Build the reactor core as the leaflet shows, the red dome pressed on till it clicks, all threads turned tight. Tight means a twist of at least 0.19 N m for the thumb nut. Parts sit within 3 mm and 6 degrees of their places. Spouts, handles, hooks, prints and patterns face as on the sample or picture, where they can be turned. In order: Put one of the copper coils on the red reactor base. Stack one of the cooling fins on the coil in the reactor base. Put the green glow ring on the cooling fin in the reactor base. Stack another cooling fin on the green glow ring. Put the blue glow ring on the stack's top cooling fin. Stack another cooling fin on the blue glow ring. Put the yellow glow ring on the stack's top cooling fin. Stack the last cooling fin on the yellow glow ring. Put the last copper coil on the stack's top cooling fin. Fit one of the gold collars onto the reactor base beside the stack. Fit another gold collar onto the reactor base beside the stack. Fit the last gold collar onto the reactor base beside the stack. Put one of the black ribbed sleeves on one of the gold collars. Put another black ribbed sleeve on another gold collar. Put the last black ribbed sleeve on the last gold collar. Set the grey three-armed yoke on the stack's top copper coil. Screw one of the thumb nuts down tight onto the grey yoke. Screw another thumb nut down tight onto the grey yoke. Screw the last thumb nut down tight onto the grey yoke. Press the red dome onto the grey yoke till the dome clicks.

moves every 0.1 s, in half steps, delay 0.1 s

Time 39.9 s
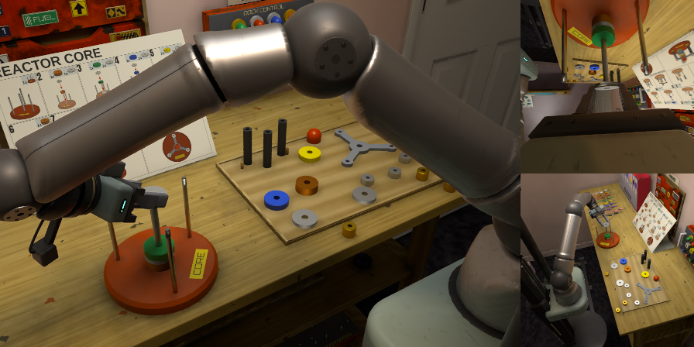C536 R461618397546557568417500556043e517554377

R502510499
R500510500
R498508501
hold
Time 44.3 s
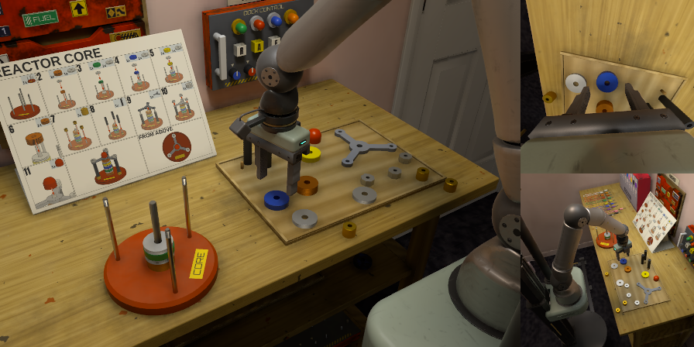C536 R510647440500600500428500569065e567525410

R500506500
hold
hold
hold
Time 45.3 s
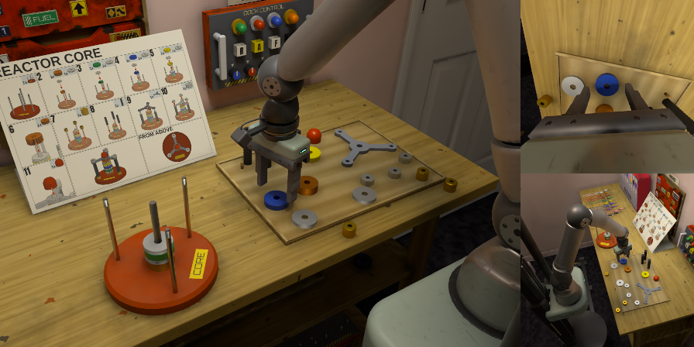C536 R510651440500600500428500569065e565527412

R500524500
R501516502
hold
R500502500
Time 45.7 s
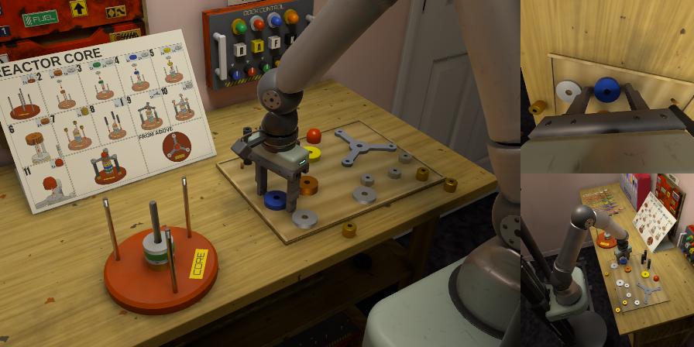C536 R510656441500600500428500569065e563528414

R500500500500500500471
R500500500
hold
hold
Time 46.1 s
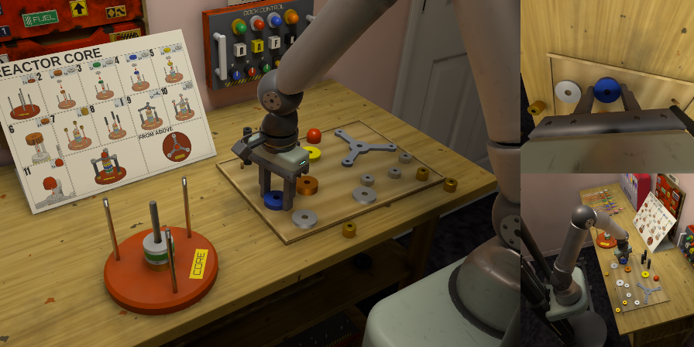C536 R510656440500600500428500569047e563528414

hold
hold
R499484498
R496466495
R482446485
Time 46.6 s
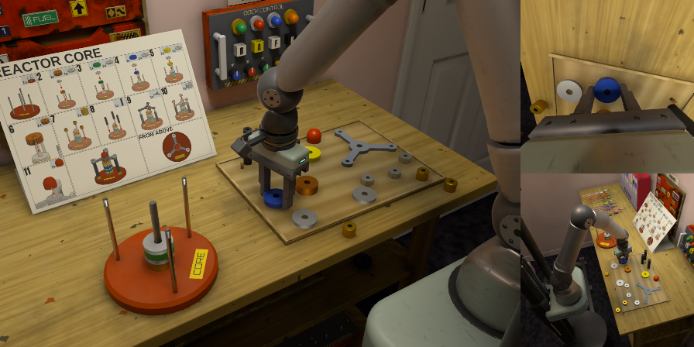C536 R510652440500600500428500569047e565527412

R465430472
R454422459
R446422453
R440426449
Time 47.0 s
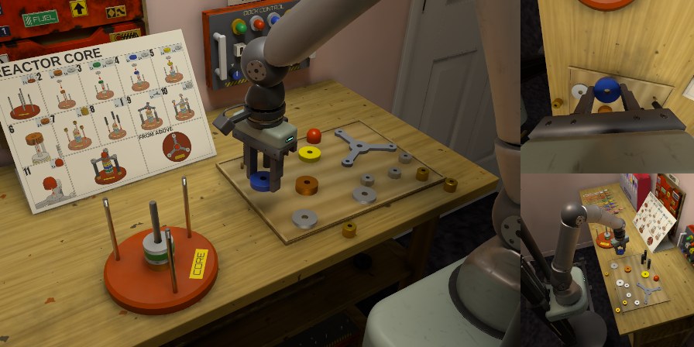C536 R500635432500600500428500569047e567523403

R439430447
R437434446
R434438445
R431446442
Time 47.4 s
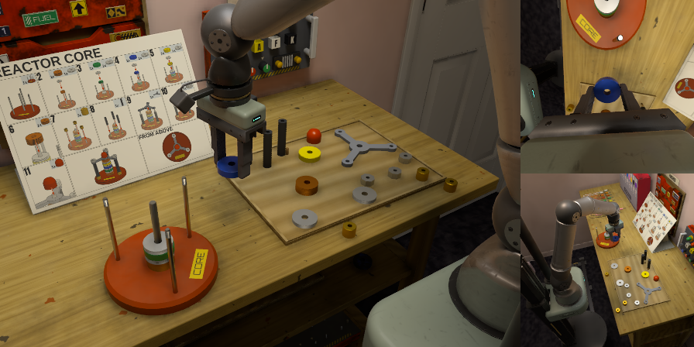C536 R486620419500600500428500569047e565522399

R426456439
R423472436
R422488434
R430506438
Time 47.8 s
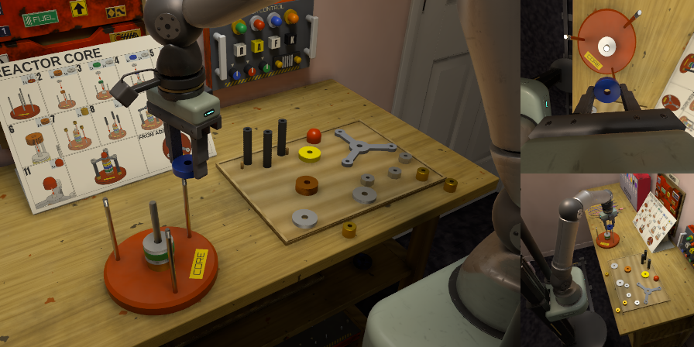C536 R470614405500600500428500569047e555526398

R442522450
R464528470
R483526489
R497514497
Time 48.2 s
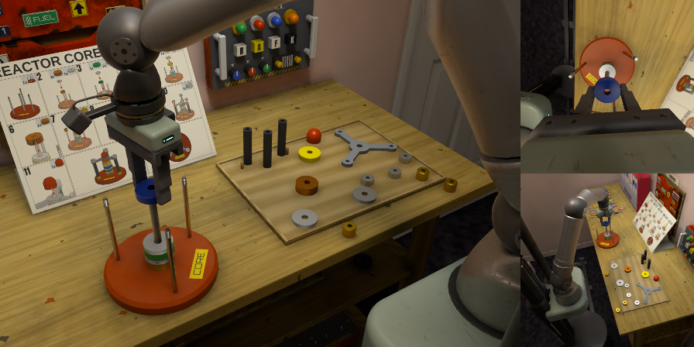C536 R461619397500600500428500569047e547531398

hold
hold
R500500500
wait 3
R500502500
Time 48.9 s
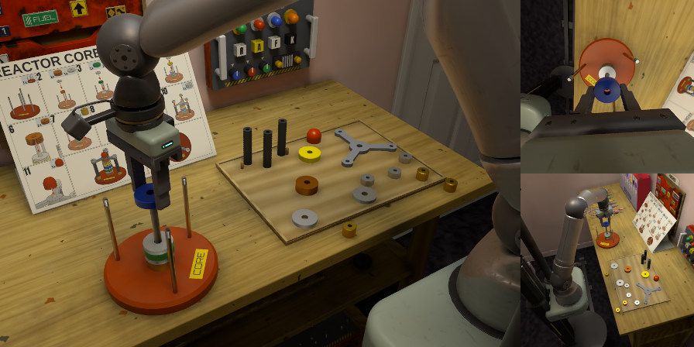C536 R461619397500600500428500569047e546531398

R500506500
R500508500
R500510500
R500510500
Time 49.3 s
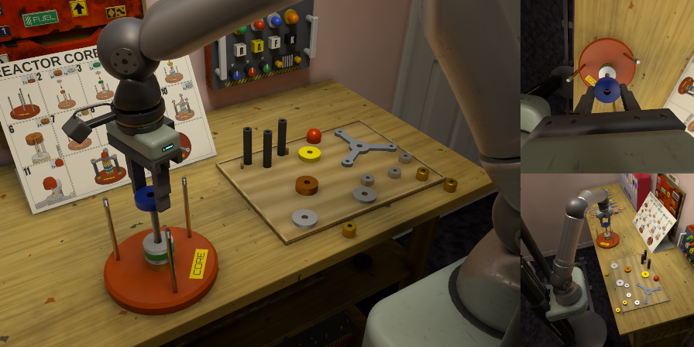C536 R461621397500600500428500569047e546531398

R500508500
hold
hold
hold
R500510500
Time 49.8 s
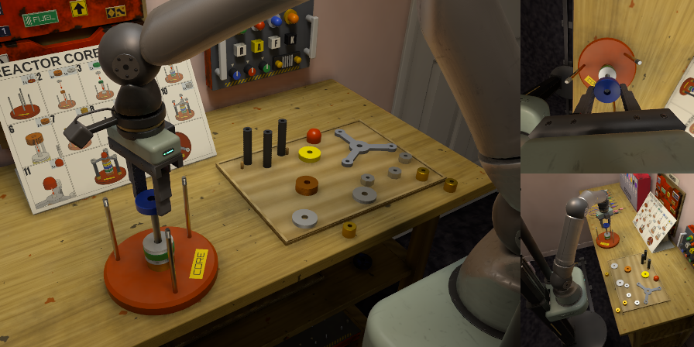C536 R461622397500600500428500569047e546531398

R500524500
R500546500
R500562500
R500562500
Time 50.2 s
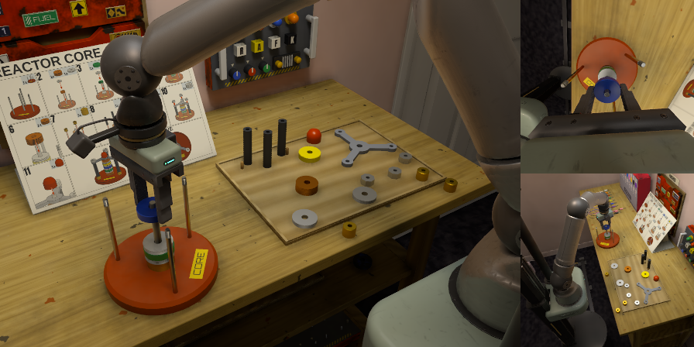C536 R461630397500600500428500569047e543534400

R500554500
R500538500
R501522502
R500510500
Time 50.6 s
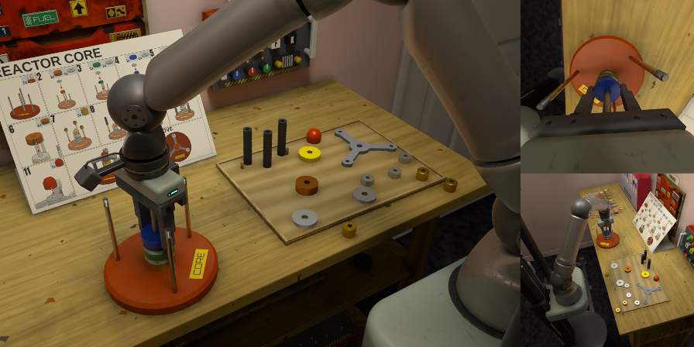C536 R461640397500600500428500569047e539536401

R500502500500500500515
hold
hold
hold
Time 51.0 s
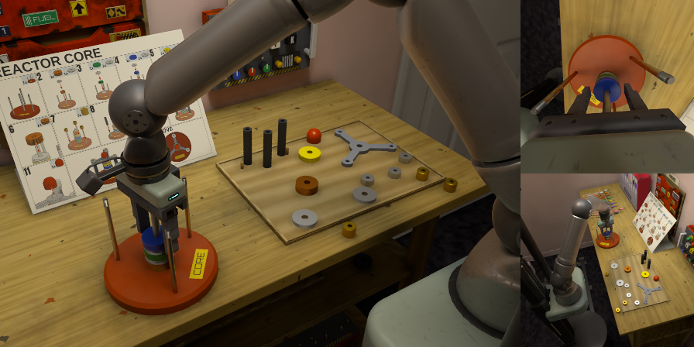C536 R461641397500600500428500569062e539536401

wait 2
R500486500
R502468499500502500500
R507440502501508497500
R513420506505516496504
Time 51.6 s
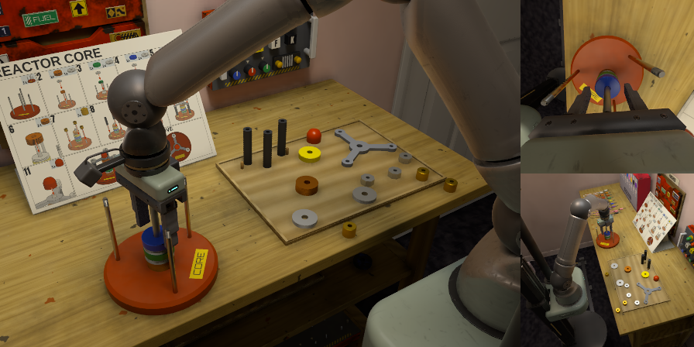C536 R462633397501600500430500571062e542534399

R518420510506524494500
R525432512506532492500
R534446518505536490500
R543456521507536489500
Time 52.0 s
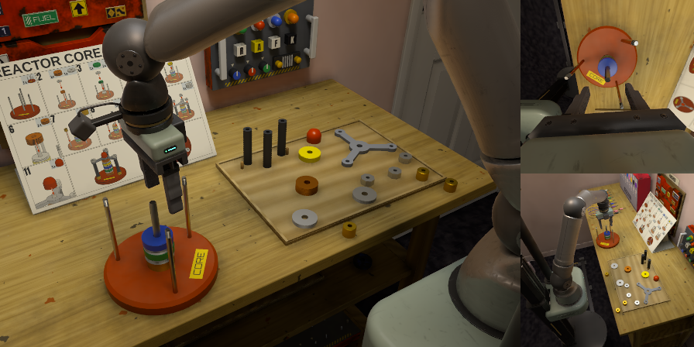C536 R467618400507600504448500585066e549529395

R553472524504534488500
R558484526504534488500
R559498530504534488500
R560508528502534489500
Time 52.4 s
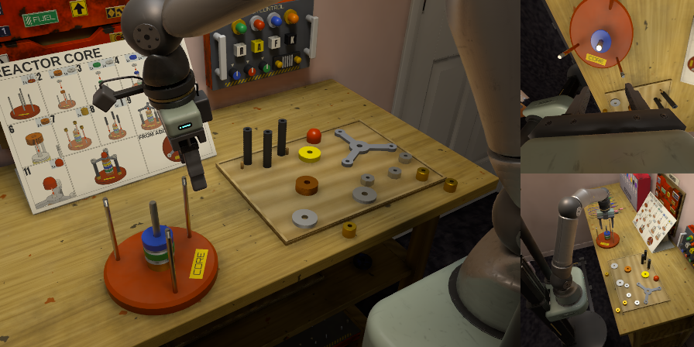C536 R480614406516599505472500596066e555525394

R560514526502534489500
R558518526502536489500
R555524525500536487500
R554528526500534487500
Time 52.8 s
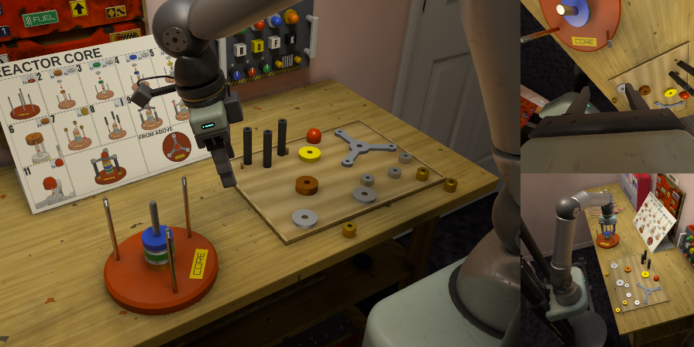C536 R493618412526597500499500600066e558524395

R553530524500534487500
R552530522498534488500
R552532522496534489500
R550534523497536491500
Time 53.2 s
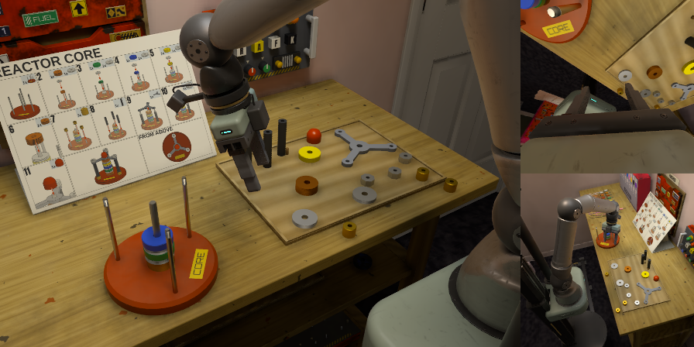C536 R504625418533594491526500597066e559524397

R550536521497534491500
R550536521496534489500
R550540523494534489500
R548546523494534489500
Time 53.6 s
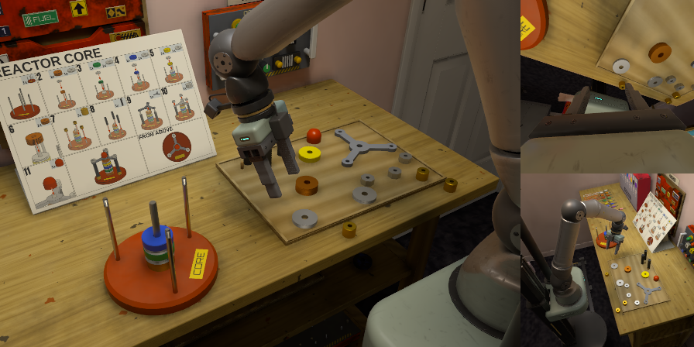C536 R515633423537591478551500586066e558526402

R545556520495526493500
R538560517496516495500
R523548511499508498500
R510532505500502500500
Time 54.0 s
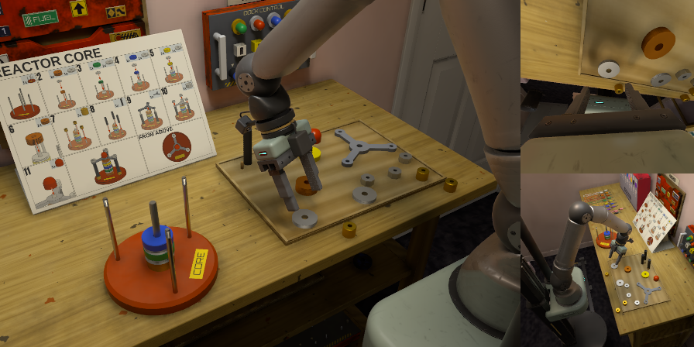C536 R523645427537588471563500578066e556529409

R503516501
hold
hold
hold
hold
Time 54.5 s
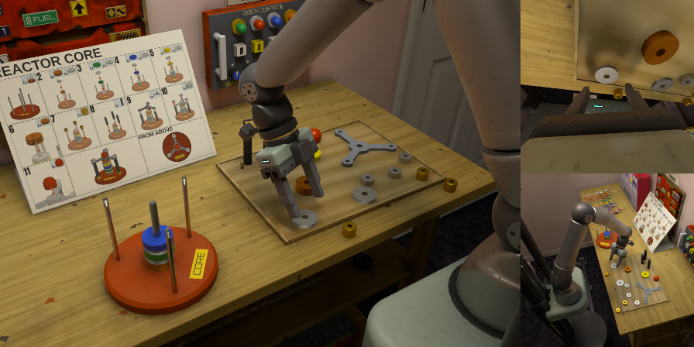C536 R524647427537588471562500578066e555530410

R500508500
R500518500
R500528500
R500532500
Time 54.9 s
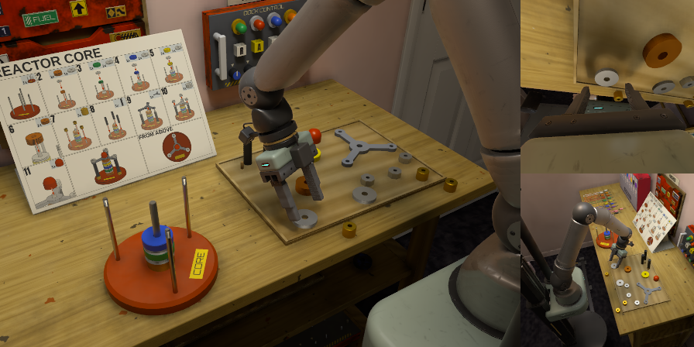C536 R524651427537588471562500578066e553532411

R500524500
R500514500
R500508500
hold
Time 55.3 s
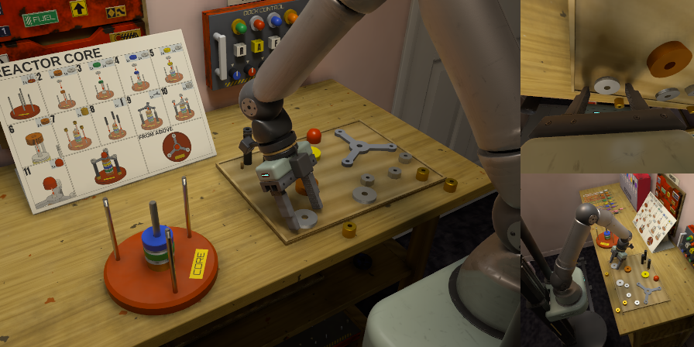C536 R524655427537588471562500578066e551533413

hold
R500498500500500500468
hold
hold
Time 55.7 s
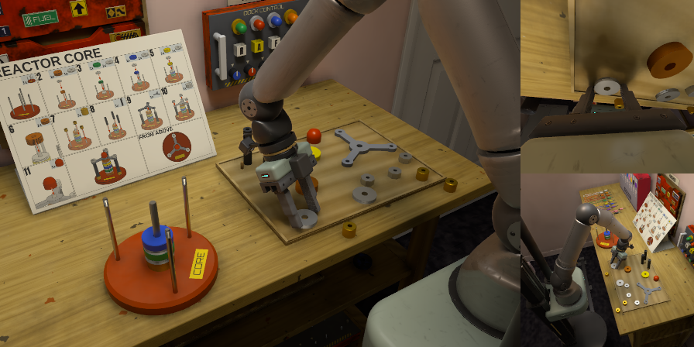C536 R524655427537588471562500578046e551533413

hold
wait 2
R499486498
R495468498
R477448489500504500500
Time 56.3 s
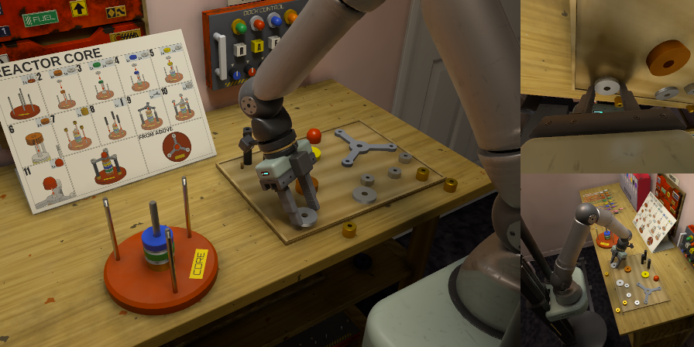C536 R523651427537588471562500578046e553532411

R455432480500506500500
R439426471500512500500
R431428467500518500500
R426434464500520500500
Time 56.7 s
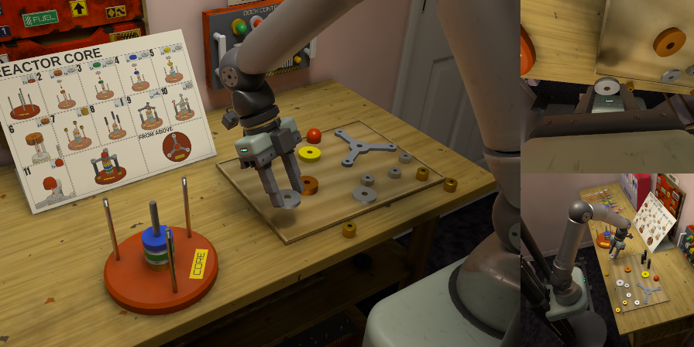C536 R511636421534589468569500572046e554529405

R422436464498520501500
R418440461498520501500
R418444461500520500500
R415452458500520500500
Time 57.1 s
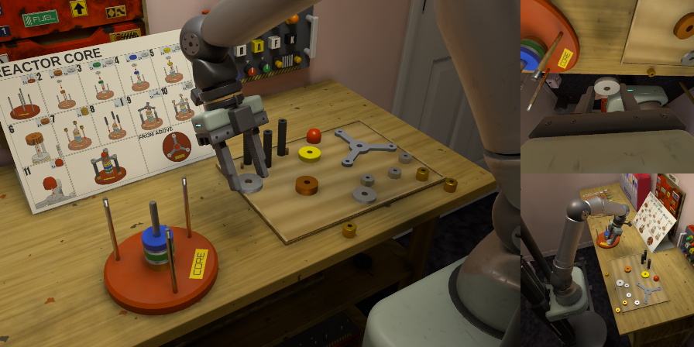C536 R493622412528589463580500561046e551529402

R411460457498520501500
R406470456498520501500
R406482456500520500500
R414498460500514500500
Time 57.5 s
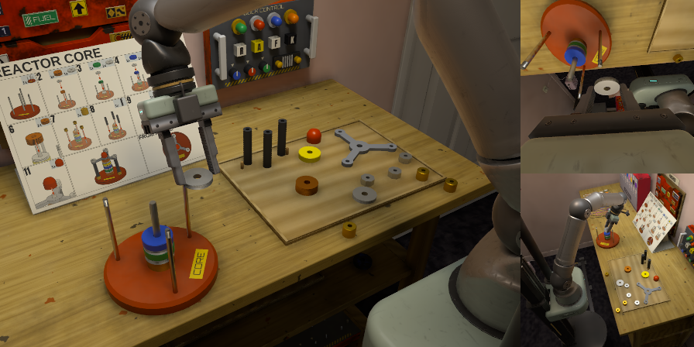C536 R473615402523588459588500548046e542535401

R427510466500508500500
R452516477
R476518487
R492512496
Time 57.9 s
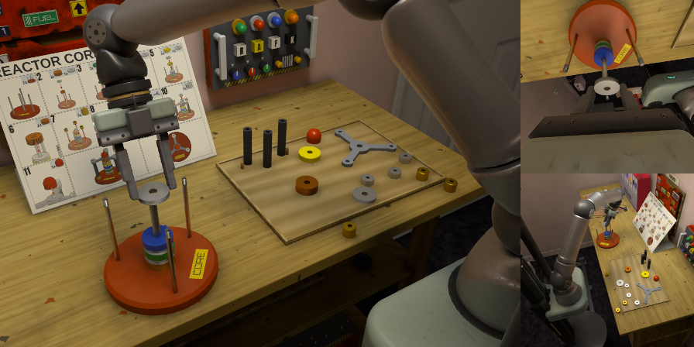C536 R462618396522588458589499545046e534541400

hold
hold
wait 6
R503500501
hold
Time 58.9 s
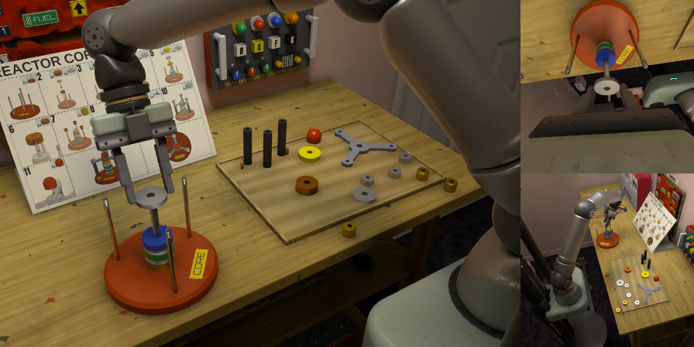C536 R462618396521588458590500545046e534541401

hold
hold
R500502500
R501506502
R501508502
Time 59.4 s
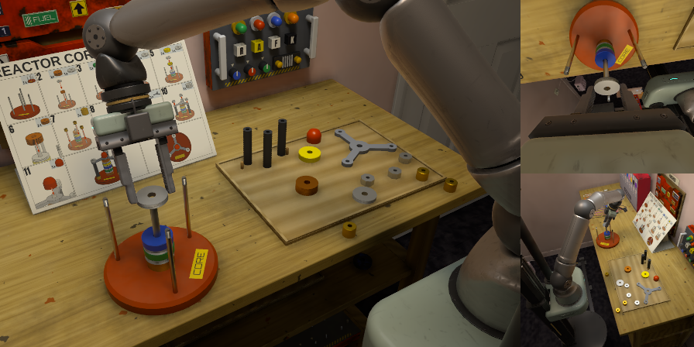C536 R462619396521588458590500545046e534541401

R500510500
R502510499
R500508500
R501504502
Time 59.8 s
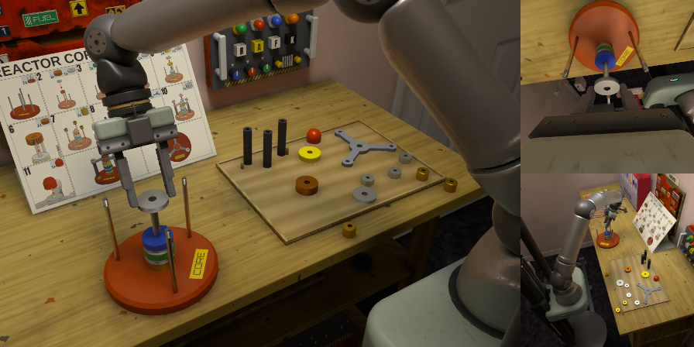C536 R462621396521588458590500545046e533541401

hold
hold
R501510502
R501520502
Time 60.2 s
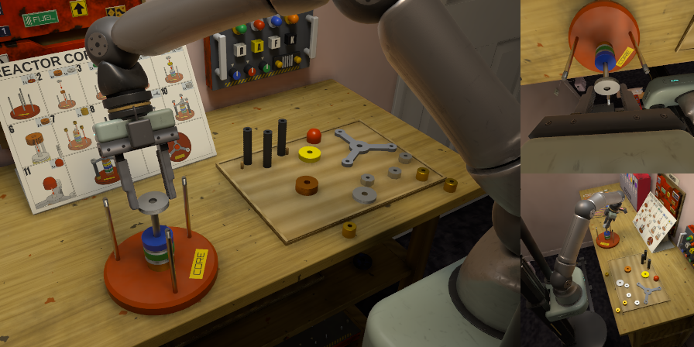C536 R462621396521588458590500545046e533541401

R501538502
R501550502
R501552502
R501546502
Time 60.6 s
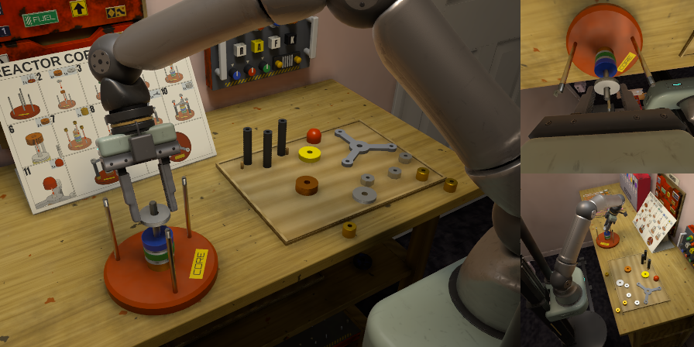C536 R462630396521588458589500545046e531544402

R502534499
R501520502
R501508502
R501502502500500500514
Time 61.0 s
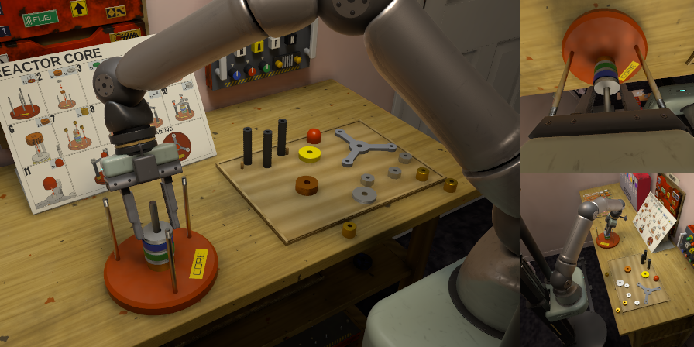C536 R462636396521588458590500545046e529546403

hold
hold
hold
hold
hold
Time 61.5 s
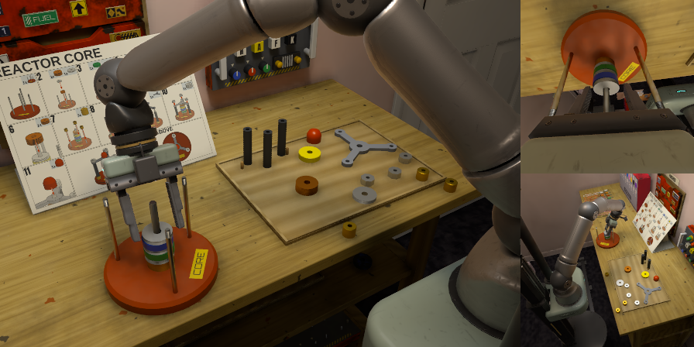C536 R462636396521588458590500544060e529546403

R494494513
R489488529
R488482555500504500500
R487476577500510500508
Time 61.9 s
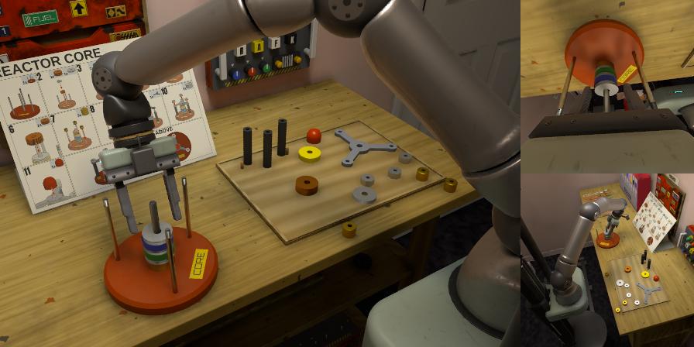C536 R460634403521588458590500543060e528548405

R501474593500518500500
R517476596500526500500
R535480594500532500500
R550486588500534500500
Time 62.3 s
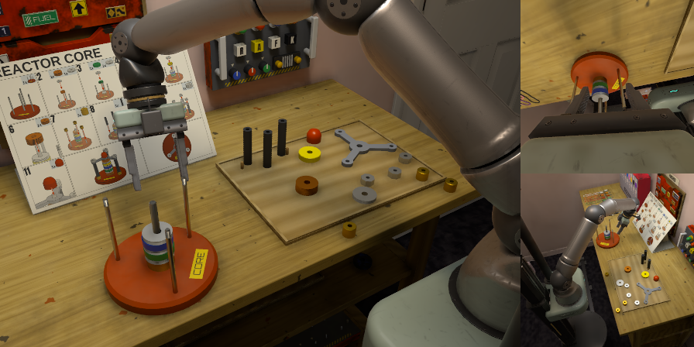C536 R463629424512588455597500526068e533548413

R562490580500534500500
R570494573500534500500
R576498567500534500500
R581500563500534500500
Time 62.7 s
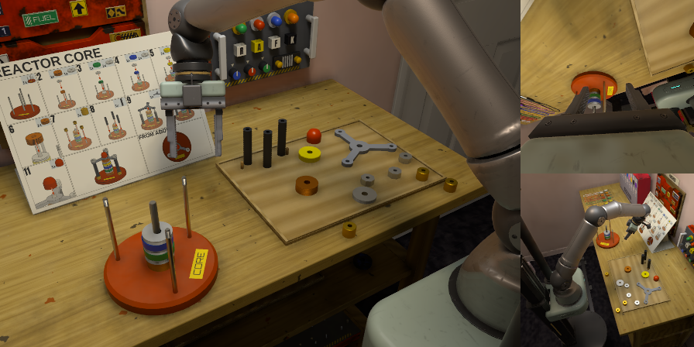C536 R478627441500588453600500499068e544541418

R586502557502534499500
R587504554502534499500
R590506551500534500500
R591508549500534500500
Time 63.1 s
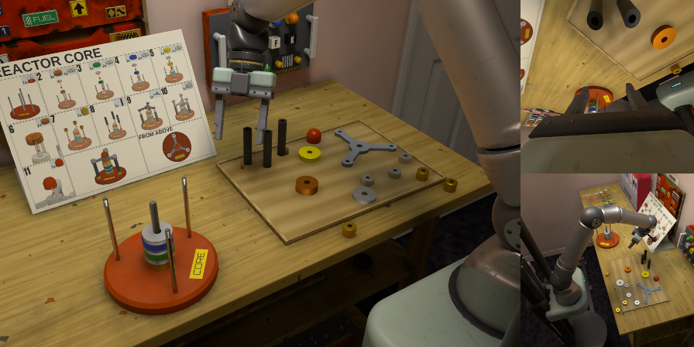C536 R497628453487588455596500473068e556534419

R592508546500534500500
R592508544500534500500
R592514546499534498500
R589520547499534498500
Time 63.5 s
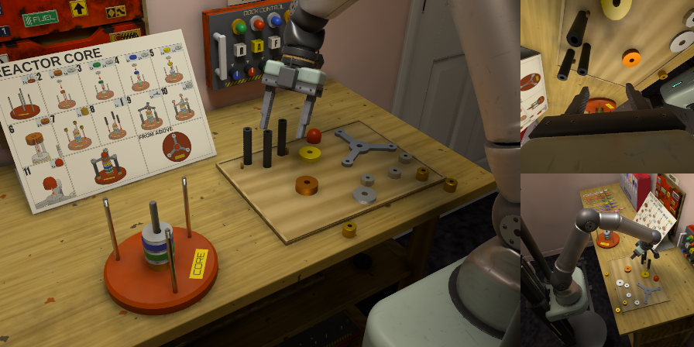C536 R517631464476588460586500448068e566530420

R580532553500532500500
R567544557500526500500
R536556553500518500500
R504560543502510499500
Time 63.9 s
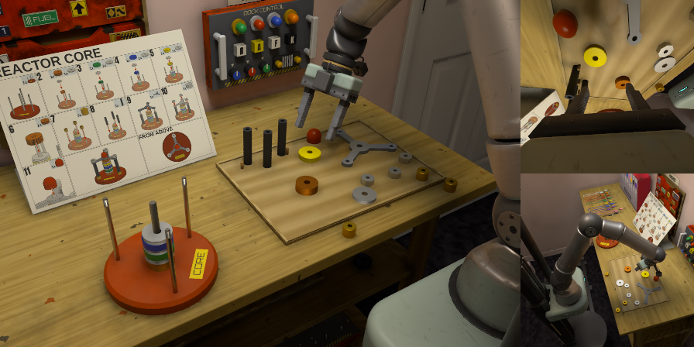C536 R531640476468588465574500432068e570534427

R489548529
R487528517
R492512507500500500500e486510507
hold
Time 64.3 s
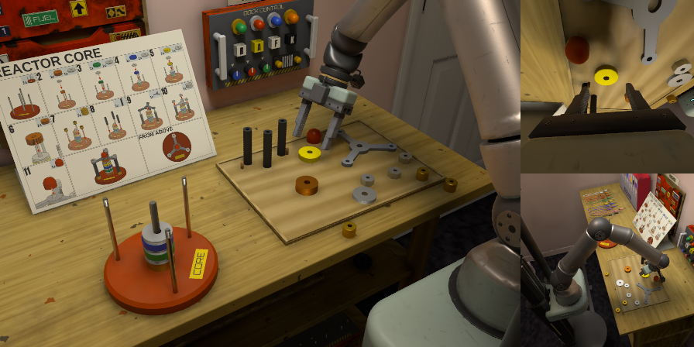C536 R529647481468588466572500431068e567538433

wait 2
R499500498
hold
R500500500
hold
R500502500
R500508500
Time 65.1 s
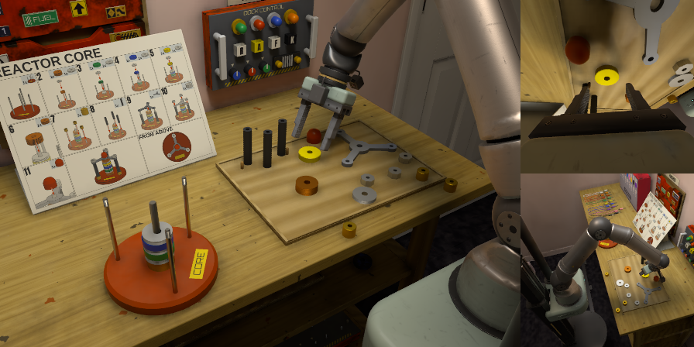C536 R529647480468588466572500431068e566538432

R500518500
R500526500
R500530500
R502526499
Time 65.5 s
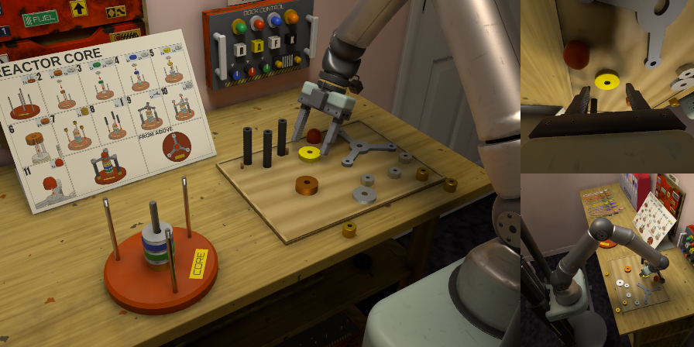C536 R529651480468588466572500431068e565541435

R502516499
R500506500
hold
R500500500500500500468
